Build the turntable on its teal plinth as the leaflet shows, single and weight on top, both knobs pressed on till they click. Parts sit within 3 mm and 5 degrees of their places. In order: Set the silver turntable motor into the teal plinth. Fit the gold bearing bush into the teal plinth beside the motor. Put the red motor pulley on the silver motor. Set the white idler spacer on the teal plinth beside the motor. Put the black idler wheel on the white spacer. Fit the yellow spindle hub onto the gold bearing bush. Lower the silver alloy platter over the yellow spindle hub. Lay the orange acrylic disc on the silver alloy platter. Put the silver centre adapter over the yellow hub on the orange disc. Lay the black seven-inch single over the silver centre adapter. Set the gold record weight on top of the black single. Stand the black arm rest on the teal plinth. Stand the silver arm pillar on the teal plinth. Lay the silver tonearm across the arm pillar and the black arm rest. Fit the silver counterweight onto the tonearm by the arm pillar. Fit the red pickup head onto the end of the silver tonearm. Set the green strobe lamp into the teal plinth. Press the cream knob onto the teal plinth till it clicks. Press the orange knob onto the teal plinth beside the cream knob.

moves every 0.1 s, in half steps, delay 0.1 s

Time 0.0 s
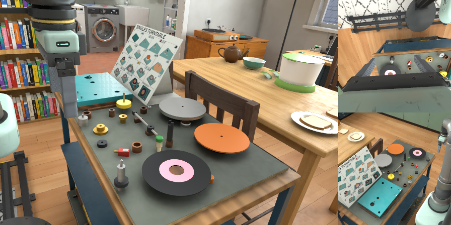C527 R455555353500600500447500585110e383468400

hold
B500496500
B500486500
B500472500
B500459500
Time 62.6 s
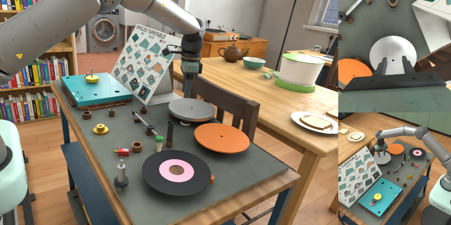C527 R525594464499600500498500600042e463509404

R504508498
hold
R502500499500500500500
hold
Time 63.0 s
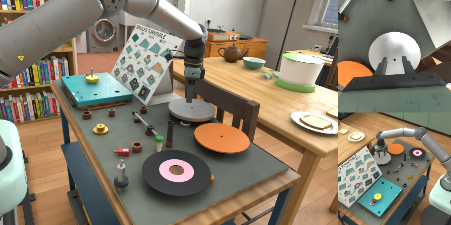C527 R526596464500600500500500600042e463510404

hold
hold
R500514500
R500528500
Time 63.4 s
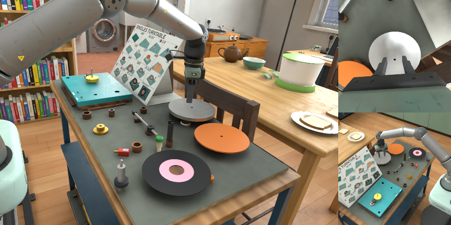C527 R526597464500600500500500600042e464510404

R500534500
R500530500
R500524500
R500518500
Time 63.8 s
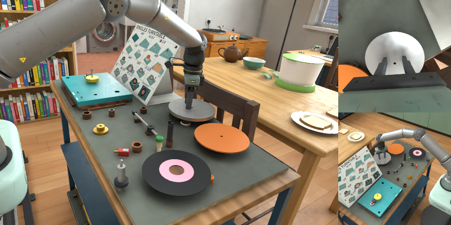C527 R526603464500600500500500600042e465513405

R500516500
R497520499
R491522499
R482522499
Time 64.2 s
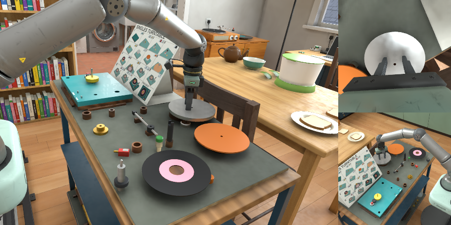C527 R526603464501600500500500600042e465512405

R471522499
R470522500
R472522501
R468522501e497492493
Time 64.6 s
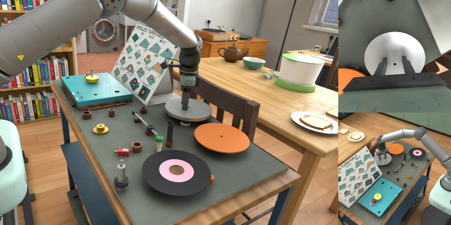C527 R522603464501600500500500600042e463510405

R473522498
R469522498
R474522500
R474522500
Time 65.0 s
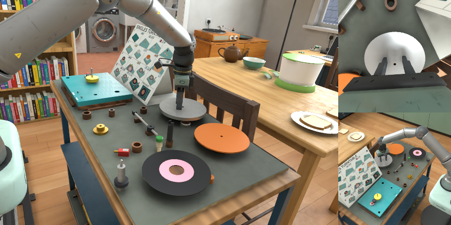C527 R516603464501600500500500600042e461506404

R487516499
R500512500
R504506500
R509498501
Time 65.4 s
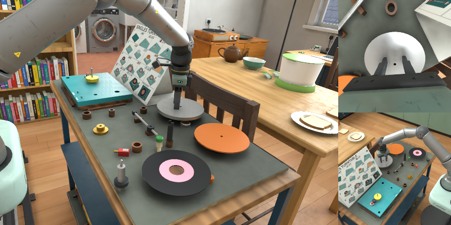C527 R515603464500600500500500600042e460506403

R511486500
R504474498
R500478500
hold
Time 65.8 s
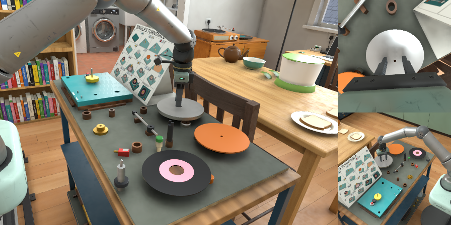C527 R517600464500600500500500600042e460505403

hold
hold
R500484500
R500466500500498500503
R497454497493486499500
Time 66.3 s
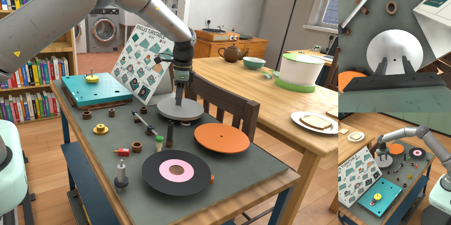C527 R517598464500600500500500600042e460504403

R495456493484472498503
R492472491475454498500
R492490486467440499504
R491500489464436498500
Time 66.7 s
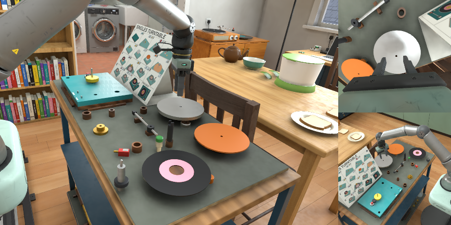C527 R515589462503599486473514595052e457503406

R493500488463436496504
R493498488463436496500
R493498490464436498504
R493496490464436498500
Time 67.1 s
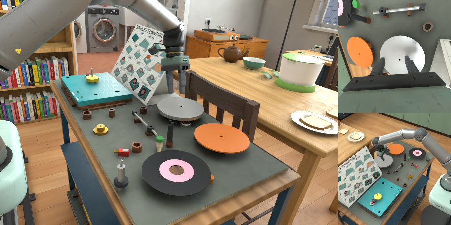C527 R514589459518592465433538564060e452504412

R493496490464436498504
R494496492462438499500e482490508
R495494493460438502504
R495496493458440503500
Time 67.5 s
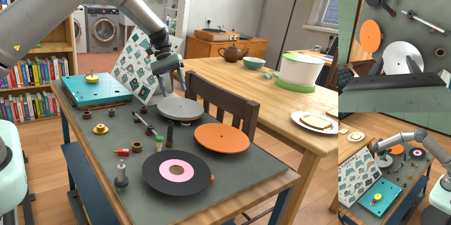C527 R512588457536582455415549520064e449502414

R493496494456442504504
R493494494454444505500
R493494494454444505504
R492494497453444507500
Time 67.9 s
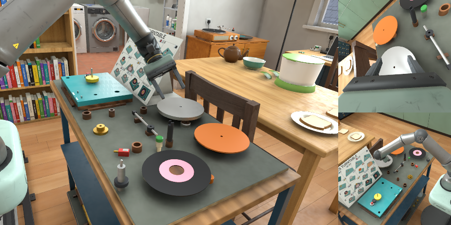C527 R511587456558565451419541458076e443499416

R492496497451446508504
R492496497450448506500
R493496499450448506504
R493496499450448504500
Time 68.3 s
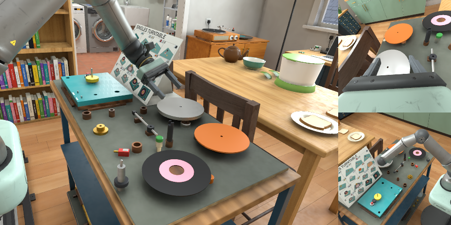C527 R510586455573553456440517422080e440497417

R493496499450448504504
R490496502448448505500e490486491
R490496502447450503504
R491496499445452500500
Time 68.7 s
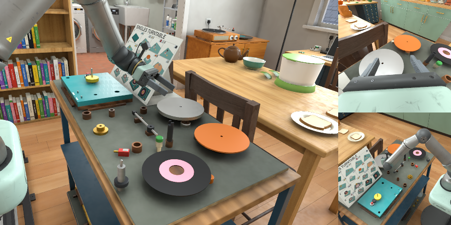C527 R508585455586541470476480405088e437494416

R489496500445452500504
R490498502445452498500
R490498502446452495504
R488500503446452495500
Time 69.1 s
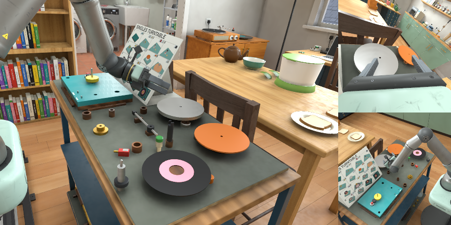C527 R505584456595530492513437423100e432490414

R487498501444454496504
R487498501443454494500
R486502504445454493504
R486502504446454495500
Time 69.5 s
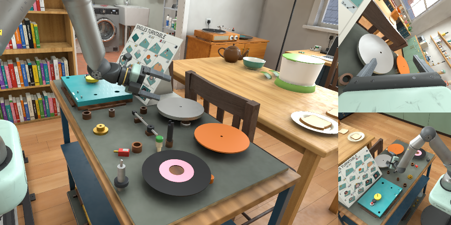C527 R503584456596527511529413459104e430488412

R486506502448458496500
R488526498461468495500
R492544501475478498500
R498540501487488499500
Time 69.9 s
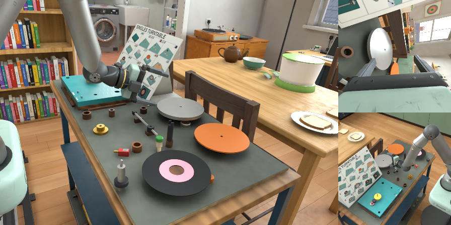C527 R500587456590531529531405504108e429485409

R500524500
R500512500
hold
hold
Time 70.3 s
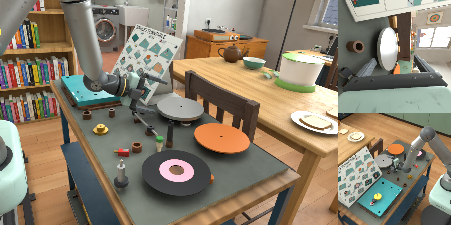C527 R499593457589532532530405511108e431488412

R500500500
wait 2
R512504503
R525510509
R536514513
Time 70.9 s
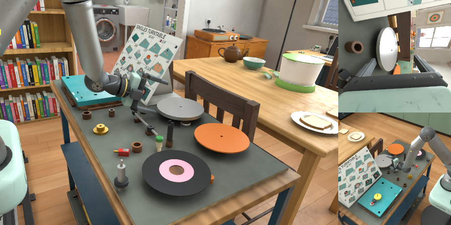C527 R501593457589532532530405511108e432489412

R540514513
R538514512e527518502
R530512509e524514501
R517506504
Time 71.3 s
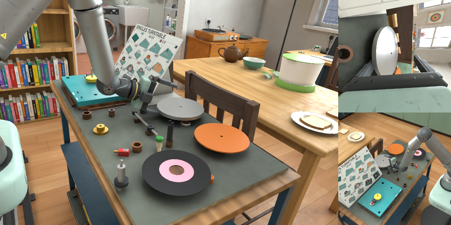C527 R509597460589532532531405511108e437493414

R505502502
hold
R498500501500498500460
R498500501500498500460
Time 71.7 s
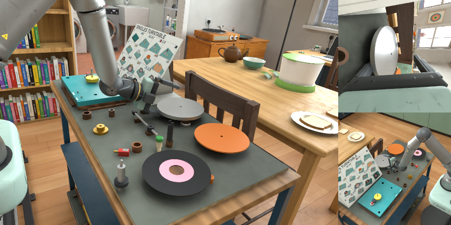C527 R511597460589532533531405511100e439494414

R500498500500500500460
R500498500500500500460
R500498500500500500460
R500500500500500500469
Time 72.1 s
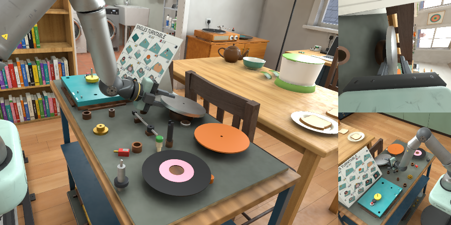C527 R511597460589532533530405511020e439494414

hold
hold
hold
R497498499499500503500
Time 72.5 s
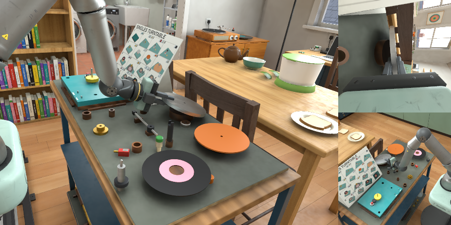C527 R511597460589531533529405511012e439494414

R495498498
R492496497
R492496497
R492496497
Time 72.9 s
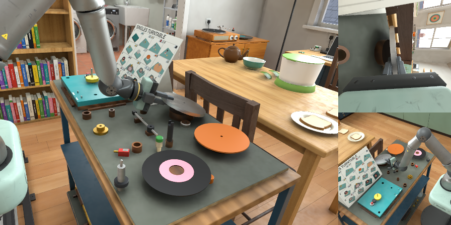C527 R510597460589532533530405511012e438494414

R493496499
R495496498
hold
hold
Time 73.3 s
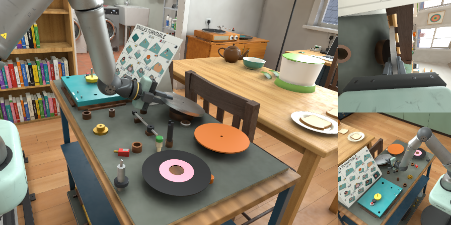C527 R510596460589532533530405511012e438493414

R497498499
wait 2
R497484499
R495470498
R485450496
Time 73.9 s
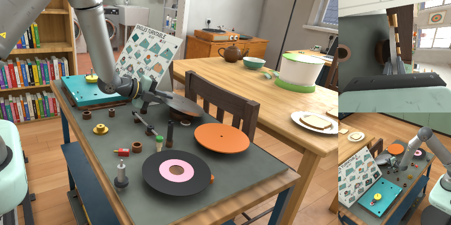C527 R509595460588535532532406512012e437492413

R469438489505498491500
R441446480506496489500
R418462470505496487500
R404470469503494488500
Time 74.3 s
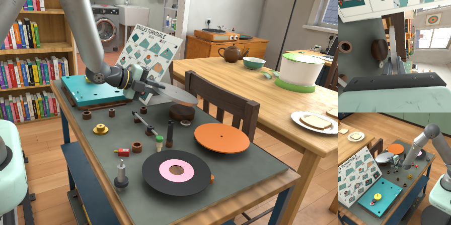C527 R497584455589530535528405511012e427482405

R401472473504494489500
R399476489506494489500
R398480511506494489500
R402486536505494491500
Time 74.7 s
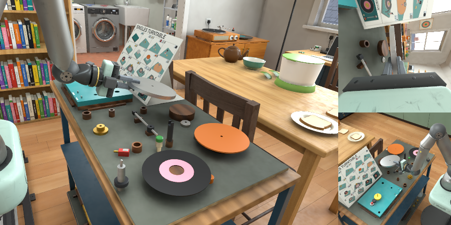C527 R474579453589524539522403509012e417478404

R407488553505494491500
R414490568504494489500
R417492575504496489500
R420492578505496491500
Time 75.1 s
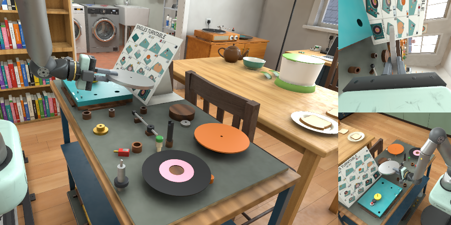C527 R455578466589520542518402508012e409481412

R423492579505494491500
R426492580505494491500
R426494580505494491500
R424498576506492489500e477536547
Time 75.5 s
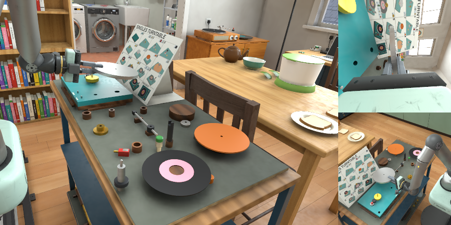C527 R440577481588516545514401507012e404485418

R422504571506492489500e474542550
R419512565506494489500e466546554
R420516556506492489500
R432518544506492489500
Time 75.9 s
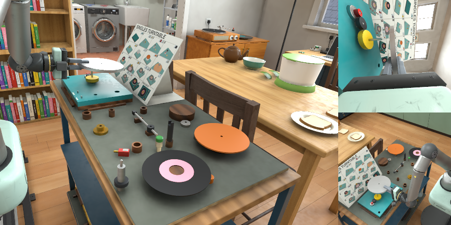C527 R421580498586508551507400504012e396496432

R449514533505494491500
R466508521503496492500
R480502513504498494500
R492498506
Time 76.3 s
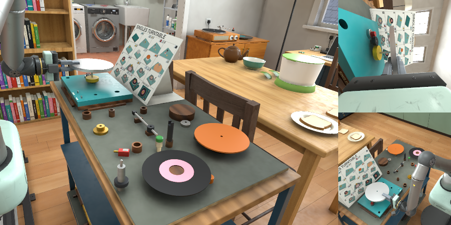C527 R412583503585505553504400503012e391502437

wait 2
R500496500
hold
R500496500502500495500
hold
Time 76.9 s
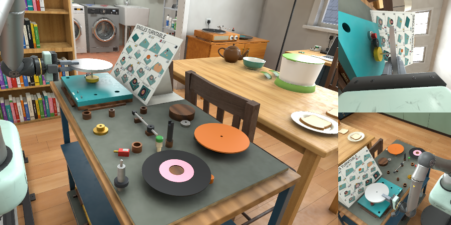C527 R412583504585505553504400503012e391502437

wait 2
R499494498
hold
R499494498
hold
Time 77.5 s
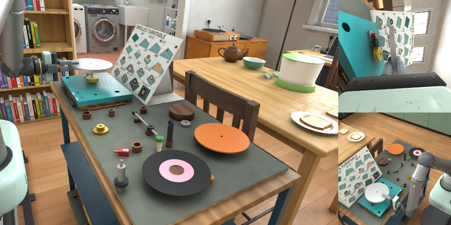C527 R412583504585504553504400503012e391502437

hold
R502504499505502496500
R503512501507502495500
R503514501
R500510500
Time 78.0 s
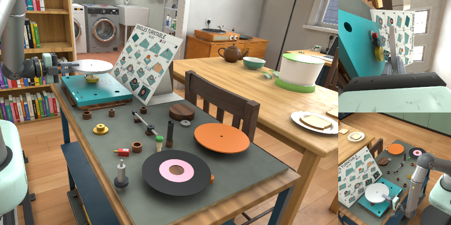C527 R412585504585503552503400501012e390504438

R499506498
hold
hold
R500494500
R500496500
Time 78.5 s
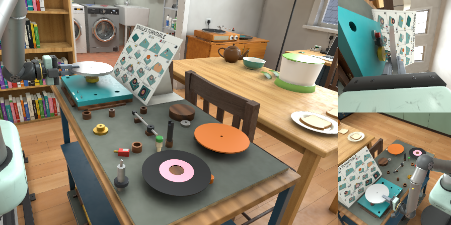C527 R412587504585503553503400501012e390506439

R500506500
R500516500
R500522500
R502522499
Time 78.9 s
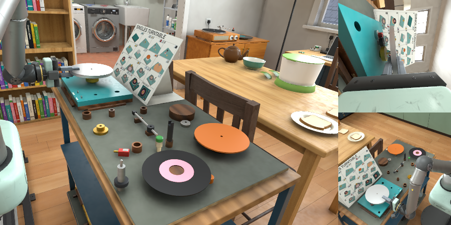C527 R412591504585503553503400501012e390509441

R502520499
R500518500
R500510500
hold
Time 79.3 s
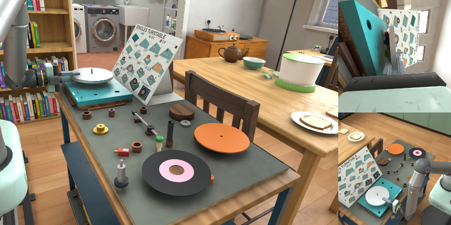C527 R412595504585503553503400501012e389512444

hold
hold
R499498498500500500514
hold
R500498500501500497500
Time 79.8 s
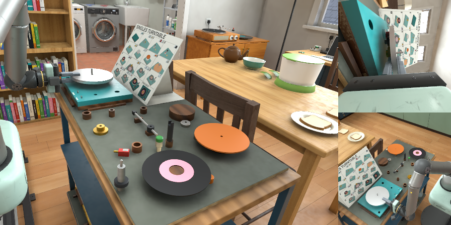C527 R412595504585504553504400501017e389512443

R500502500
hold
hold
R495502498
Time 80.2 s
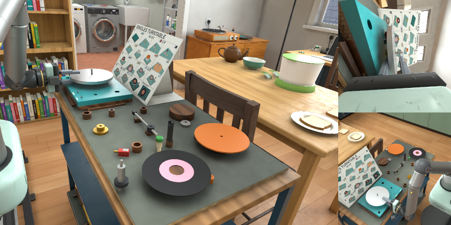C527 R412595504585503553503400501026e389512444

R488500492e501502502
R479500487
R478500485
R474500485
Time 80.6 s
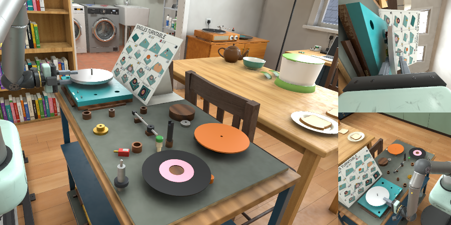C527 R409595502585503553503400501026e388512444

R477500486
R477500486
R479500487
R484500489
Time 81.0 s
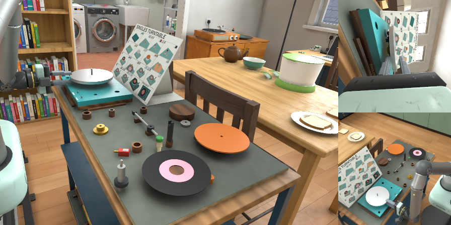C527 R404595498585503553503400501026e385512443

R493500494
hold
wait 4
R501502502
hold
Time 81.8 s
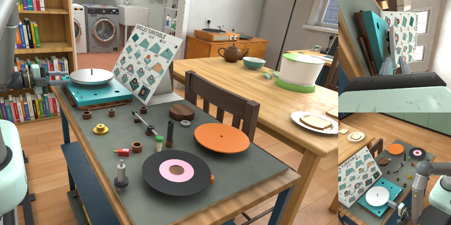C527 R402595497585503553503400501026e384512443

hold
hold
R494484496
R491464493
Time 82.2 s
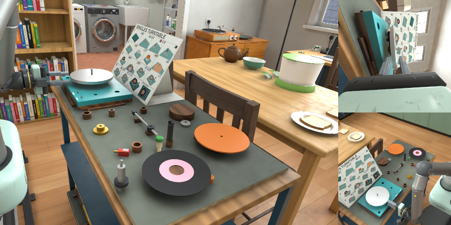C527 R402595498585503553503400501026e384512443

R496440491500502500500
R512428488498506501509
R558448468497520503500e537454469
R601480452495532504512e553472482
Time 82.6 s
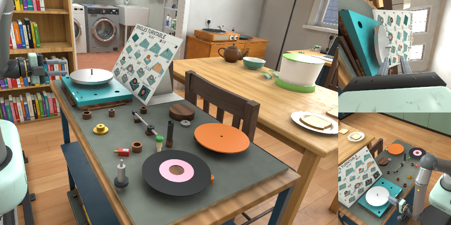C527 R407581493588505546504400502035e388500435

R622500445495538504500e555484487
R623502441496538506508e553486486
R623504443496538506500e555486487
R621504442496538506508e557490486
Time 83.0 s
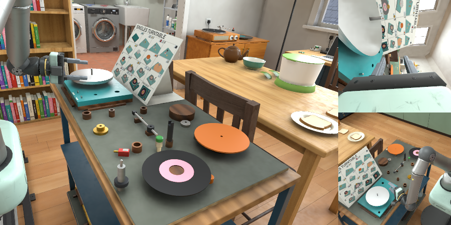C527 R431581482597509523508400503051e397498433

R619504442497538508500
R619502442497538508508
R619504442499536509500
R617506443501536508508
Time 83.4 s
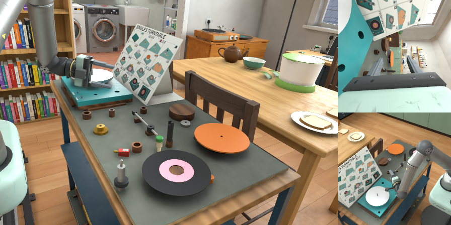C527 R460583468598516491516401502067e413495429

R617504443501534508500
R616504446502532510508
R615504444504532509500
R615504444503532507508
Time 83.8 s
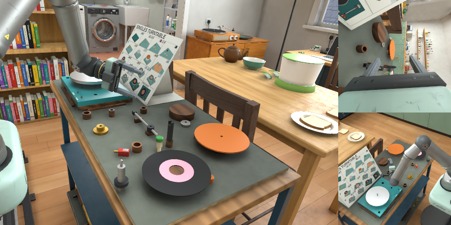C527 R486583456592522467522403495083e425496425

R614504447503532507500e564514481
R614504447506532508508
R614506447508530508500
R612504447509528505507
